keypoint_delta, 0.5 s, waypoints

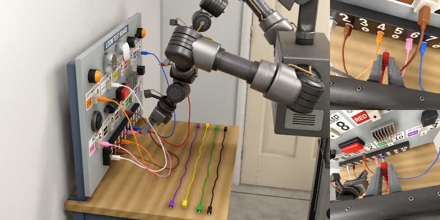R 9 536 1764, -63 78 -1, 20 18 96, 13. L -73 751 1595, -59 79 12, 20 0 98, 13. Base. Camera 890, 0 39 92, 100 0 0

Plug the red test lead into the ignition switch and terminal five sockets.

R426507515491491517486486492 L485545524484489491489489516 B501500500
